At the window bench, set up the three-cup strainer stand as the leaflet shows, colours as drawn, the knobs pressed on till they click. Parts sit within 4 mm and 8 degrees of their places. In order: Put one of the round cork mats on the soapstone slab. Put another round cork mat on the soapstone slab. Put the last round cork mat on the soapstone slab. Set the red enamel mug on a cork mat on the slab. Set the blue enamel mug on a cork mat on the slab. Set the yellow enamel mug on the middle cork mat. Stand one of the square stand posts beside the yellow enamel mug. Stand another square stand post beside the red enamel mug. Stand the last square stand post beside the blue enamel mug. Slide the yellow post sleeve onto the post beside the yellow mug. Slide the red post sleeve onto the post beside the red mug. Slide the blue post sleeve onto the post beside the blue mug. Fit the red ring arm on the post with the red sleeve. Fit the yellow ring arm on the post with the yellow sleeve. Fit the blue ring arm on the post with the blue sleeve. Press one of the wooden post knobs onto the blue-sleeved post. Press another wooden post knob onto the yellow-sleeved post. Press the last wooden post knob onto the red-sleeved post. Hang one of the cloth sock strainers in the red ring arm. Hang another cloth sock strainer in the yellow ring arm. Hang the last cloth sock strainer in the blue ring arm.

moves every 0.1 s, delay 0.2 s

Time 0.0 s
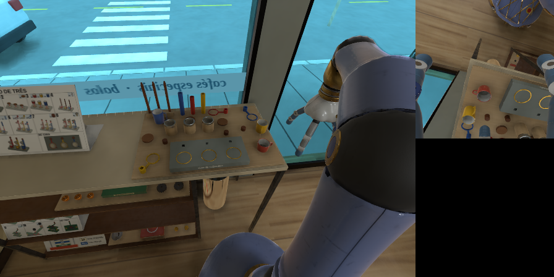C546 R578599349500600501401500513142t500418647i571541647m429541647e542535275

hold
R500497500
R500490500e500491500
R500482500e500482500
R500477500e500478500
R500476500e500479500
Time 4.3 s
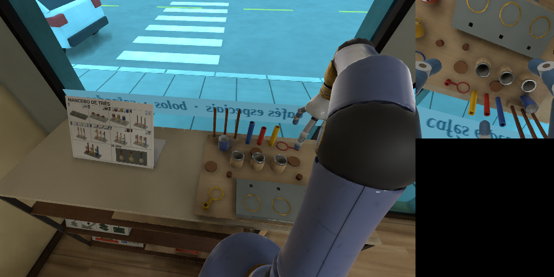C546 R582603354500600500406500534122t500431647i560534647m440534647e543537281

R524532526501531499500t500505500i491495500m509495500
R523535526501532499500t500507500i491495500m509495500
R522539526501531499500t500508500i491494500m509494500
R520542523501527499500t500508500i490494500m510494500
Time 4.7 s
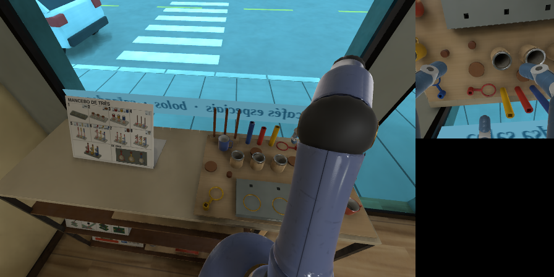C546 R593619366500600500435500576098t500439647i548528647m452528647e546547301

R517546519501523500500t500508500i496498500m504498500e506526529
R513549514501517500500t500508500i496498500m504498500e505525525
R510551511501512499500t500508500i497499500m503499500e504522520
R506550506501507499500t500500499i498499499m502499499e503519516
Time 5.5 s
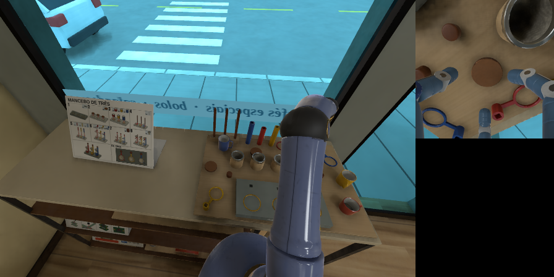C546 R602657377500600500471500596067t500454646i534520646m466520646e551565319

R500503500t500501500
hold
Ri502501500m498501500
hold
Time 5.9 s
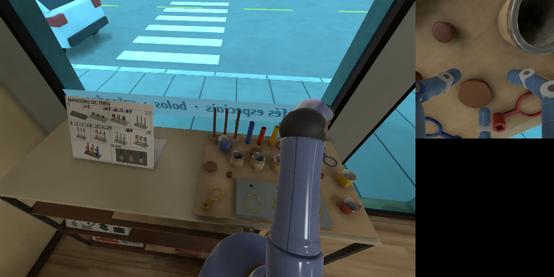C546 R602662377500600500471500596069t500457647i536521647m464521647e552567321

R500499500
R505495501
R511492502
R522495504
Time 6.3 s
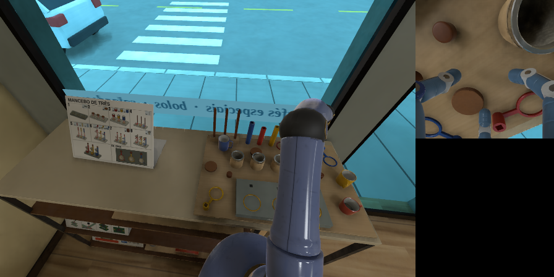C546 R602661377500600500471500596071t500457646i537522647m463522647e552567321

R530501506
R526505505
R517506503
R508503501
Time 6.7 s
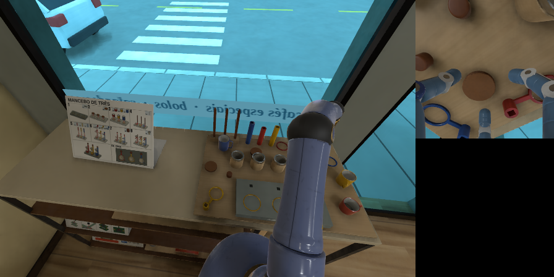C546 R612660379500600500471500596071t500457646i537522647m462522647e558571322

hold
hold
R500500500
R500502500t500503500i498498500m502498500
R501509501i496497499m504497499
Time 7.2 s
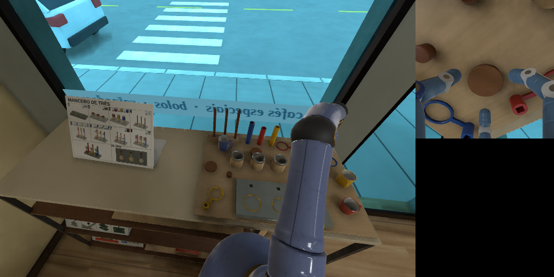C546 R615661379500600500471500596071t500457646i537522647m462522647e562574323

R501516502t500511498i486492497m514492497
R501518502t500502500i498499500m502499500
R500517501501500500500
R500510500
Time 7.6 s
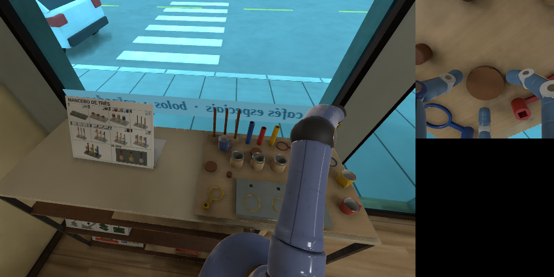C546 R616665380500600500471500596061t500461646i533519646m467519646e562576324

R500507499t500497501i504503501m496503501
Rt500496501i505503501m496503501
Ri506503502m495503501
Rt500500501i501500502m500500501
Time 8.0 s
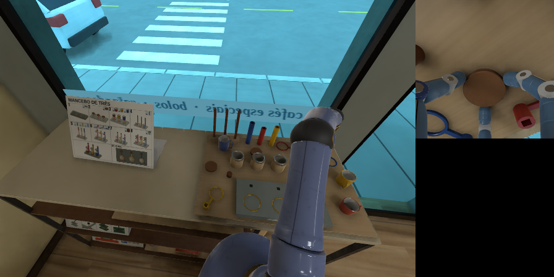C546 R616668380500600501471499596057t500463646i531519645m469519646e563577325

Rt500503501i498498501m502498501
Rm503498501
Rt500504501i497498501
Rt500509498i489493497m511493497
Rt500519494i477486491m524486491
Rt500525490i470482485m530482485
Rt500522492i474484488m527484487
Rt500520493i476486490m525485489
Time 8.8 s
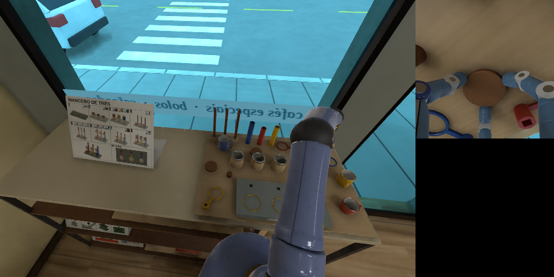C546 R616668380500600501471499596052t500465646i529517646m471517646e563577325

Rt500519494i477487491m523486490
R499506501t500518494i478487491
R499503501i479487491m522487491
R499498501e497500501
R499490501
R499480499
R496471494
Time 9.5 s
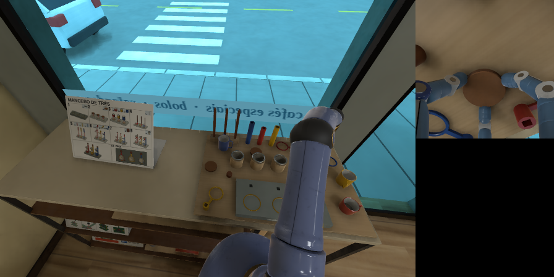C546 R616668380500600501471499596051t500466646i528517645m471517646e562577325

R491467489t500517494i479488492m521487491
R482472479
R475481469
R470490463
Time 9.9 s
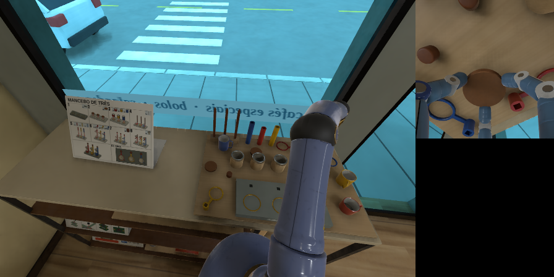C546 R614657378500600501471499596051t500466646i528517645m471517646e559570321

R468496460
R468499460e476472473
R468499460e478475472
R467499460
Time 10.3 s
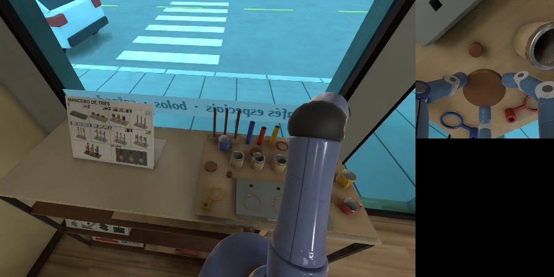C546 R602651363501600502471498596051t500466646i528517645m471517646e549554310

R467499459
R468500460
R468500460
R468499460
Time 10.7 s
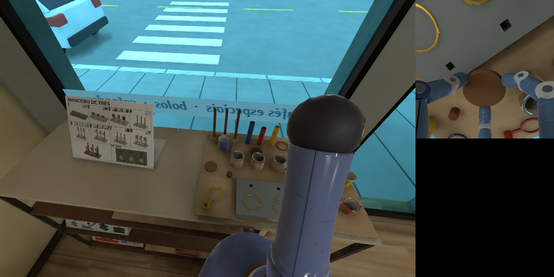C546 R587651345501600502471498596051t500466646i528517645m471517646e541543295

R468500461
R473504467
R478509474
R487513484499501501500
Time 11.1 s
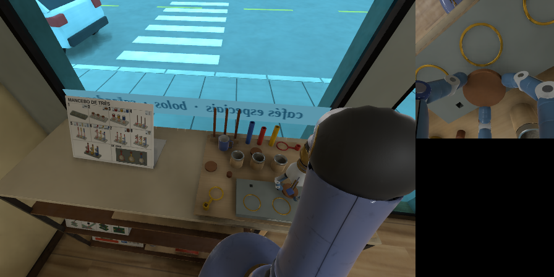C546 R574651328501600502471498596051t500466646i528517645m471517646e539535276

R494514492
R498509498
R499503500
hold
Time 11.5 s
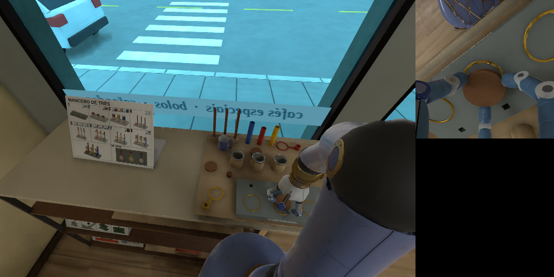C546 R567656320500600501472499596051t500466646i528517645m471517646e540534271

hold
R502503500499500499500
R503506500
R502507500500500499500
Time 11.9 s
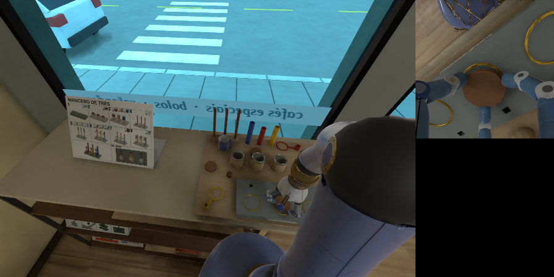C546 R567657320500600501471499596051t500466646i528517645m471517646e539534273

R501506500
hold
R500501500
hold
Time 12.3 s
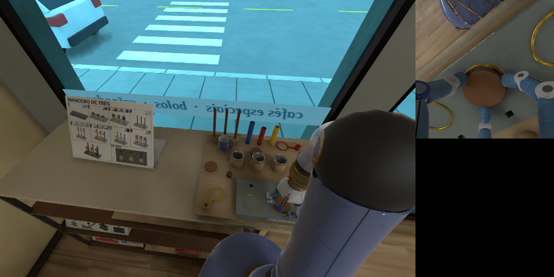C546 R568660320501600501472500596051t500466646i528517645m471517646e539535276

hold
Rt500512496i485491494m516491494
Rt500504499i495497499m506497499
Rt500499500i501500500m499500500
Rt500499500i501501500m499501500
Rt500499500i502501500m499501500
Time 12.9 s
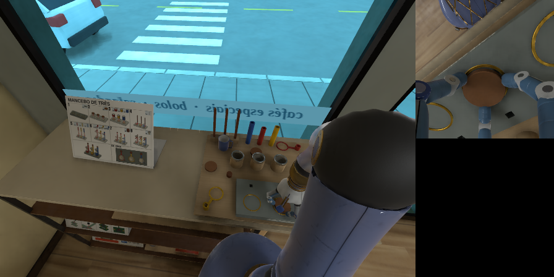C546 R568660320501600501472500596053t500465646i528517646m470517646e539535276

Rt500498500i502501500m499501500
Rt500495500i506504501m495503500
R500498500t500493500i509505501m494503500
R499490501t500495500i508504501m495503500
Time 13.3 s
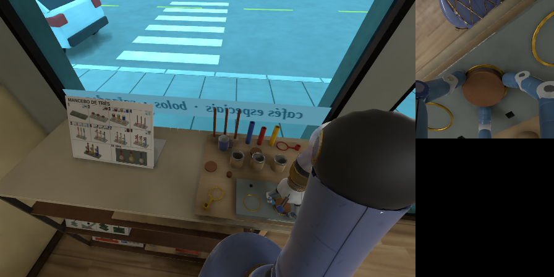C546 R568660320501600501471500596057t500462646i530518645m468518646e539535276

R498483502i504501500
R491484506i501500500
R482488513
R471492523
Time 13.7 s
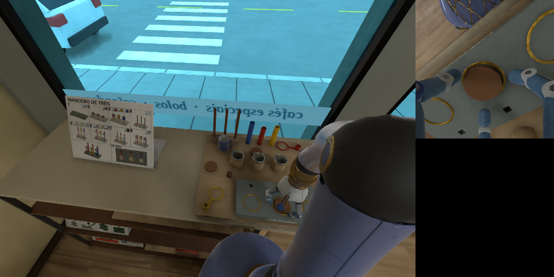C546 R568656320502600501472500596070t500457646i538522646m463521646e539534271

R462494530
R458495533e480505517
R457495534e477506518
R456495534
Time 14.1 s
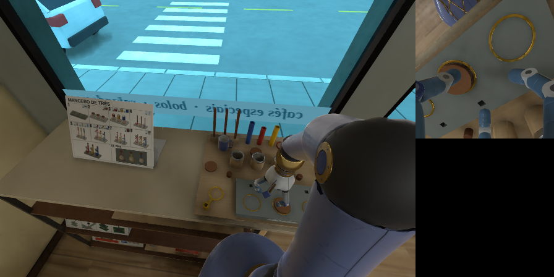C546 R556652329502600500472500596071t500457646i538522646m463522646e536534272

R456495534
R457495534
R457495534
R456495534
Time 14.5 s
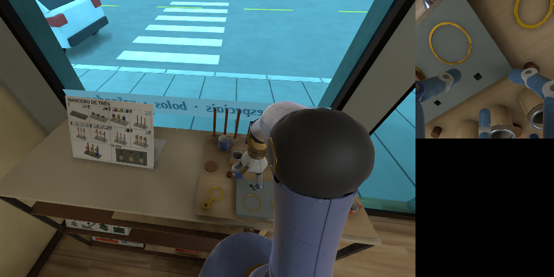C546 R536650344502600500472501596071t500457646i538522646m463522646e526537280

R457496534
R457500534
R460507533e476521522
R468520526501500502500e478523523
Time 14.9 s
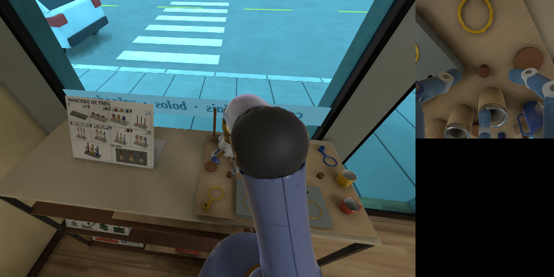C546 R515648360502600500472501596071t500457646i538522646m463522646e514545291

R478531518
R489531510
R497524504
R501512501
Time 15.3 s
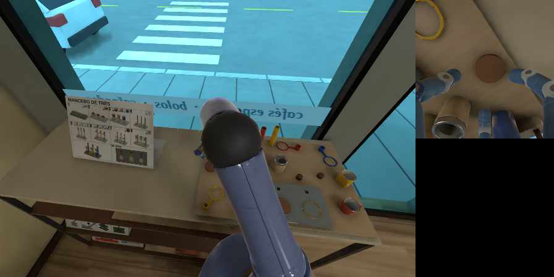C546 R502657370501600500472501596071t500457646i538522646m463522646e506555300

R501504500501500500500
hold
hold
R499507497t500502500i498499500m502499500
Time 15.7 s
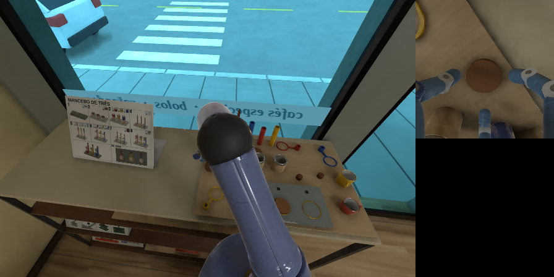C546 R502662370500600500472500596071t500457646i538522646m463522646e506556301

R497515495i496498500m504498500
R497519497t500511498i486492497m514492497
R499517499t500501500i499499500m501499500
R501510500t500509499i489494498m510494498
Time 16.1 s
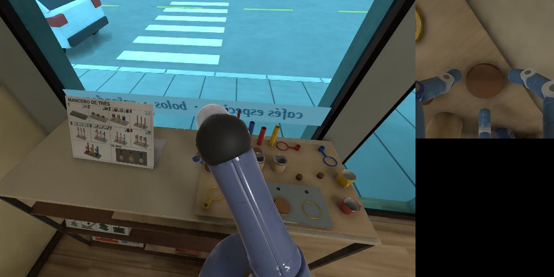C546 R501665369500600501472500596068t500458646i536521646m464521646e505557302

Rt500497502i505502502m495503502
R501507500i506503502m494503502
Rt500496502i506503502m493504502
Rt500502501i498499501m502498501
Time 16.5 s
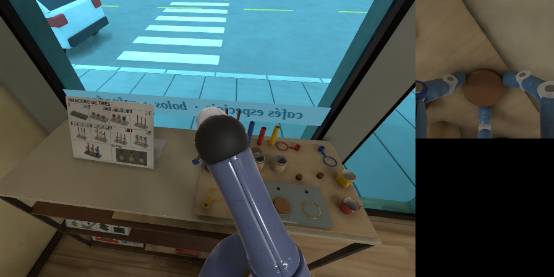C546 R501668370500600501472499596055t500463646i530518645m470518645e505558304

Rt500513497i484490496m517490495
Rt500523492i472483488m529483487
Rt500527490i468481484m532481483
Rt500525490i470482485m529483484
Rt500524491i471483486m528484485
R501507500m527484486
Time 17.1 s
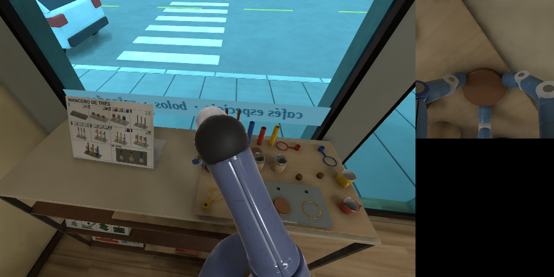C546 R501668369500600500472500596051t500465645i529517645m473516645e505558304

Rt500523492i472484487
hold
R501503500
R501498500
R501490500
R501480499
R505471494m526484487
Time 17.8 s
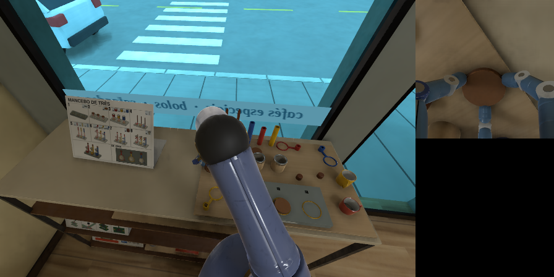C546 R501668369500600500472500596051t500465645i529517645m473516645e505558303

R510468488i473484487
R519475478
R527486468t500522492
R532495462
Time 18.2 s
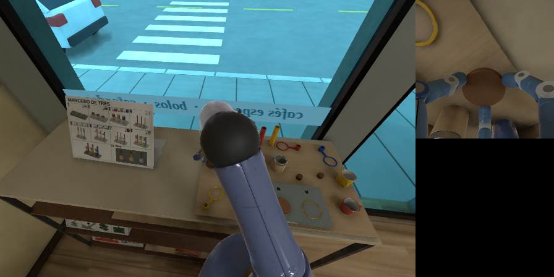C546 R503657366500600501472499596051t500465645i529517645m473516645e508551297

R534501460499500500500e519482476
R534503460
R534503460
R534503459
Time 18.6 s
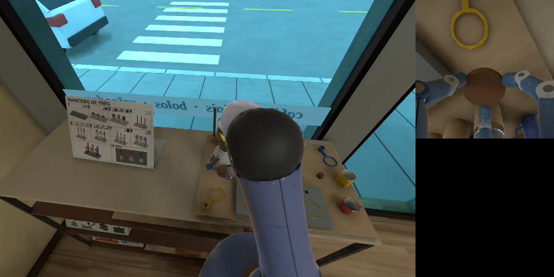C546 R516654351500600502472498596051t500465645i529517645m473516645e517542286

R534503460
R532503463
R528503467
R519504477
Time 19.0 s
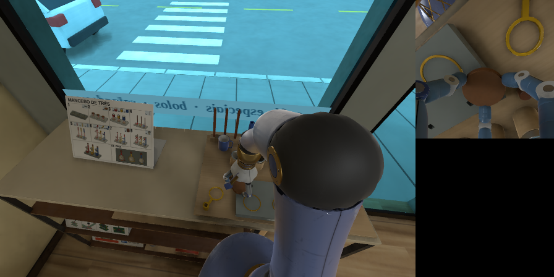C546 R531655334500600502471498596051t500465645i529517645m473516645e528535275

R511505487
R506504494
hold
hold
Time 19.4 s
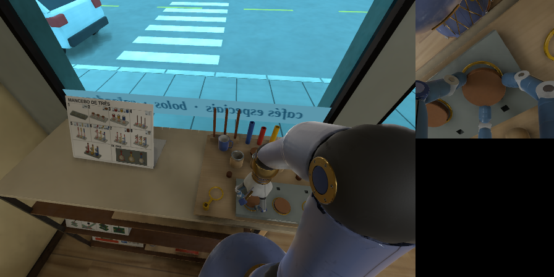C546 R540657324500600501471499596051t500465645i529517645m473516645e535533269

hold
R500503502
R500506503499500499500
R500507502
